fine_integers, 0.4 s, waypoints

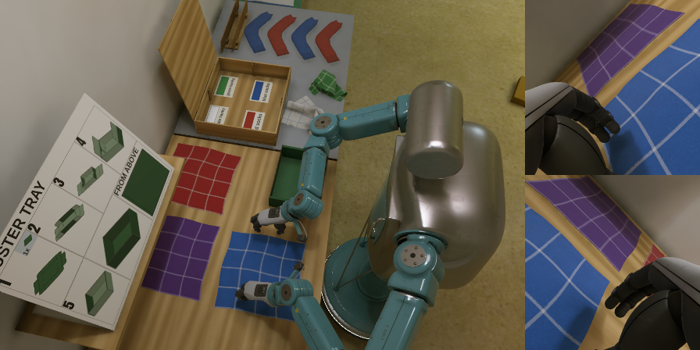R 470 116 66, 1 -1 -100, 100 6 1, 52, tips 15 13 125, 21 80 126, 4 81 125. L 454 330 48, 2 0 -100, -100 -6 -2, 51, tips 15 -14 124, 21 -80 125, 4 -80 125. Base. Camera 358 618 1256, 13 -50 -85, -97 -25 0
46974,11614,6645,21401,22819,17,5221,1535,1339,12463,2075,8049,12584,437,8071,12530,45394,32985,4766,-22764,21453,-307,5150,1500,-1382,12439,2113,-8026,12513,395,-8036,12485,0,0,0

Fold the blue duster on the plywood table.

46879,13219,3203,21397,22842,106,5232,1548,1307,12465,2071,8069,12585,437,8042,12595,45358,34671,3115,-22774,21434,-292,5169,1514,-1344,12442,2109,-8048,12514,391,-8026,12488,-16,-2,0
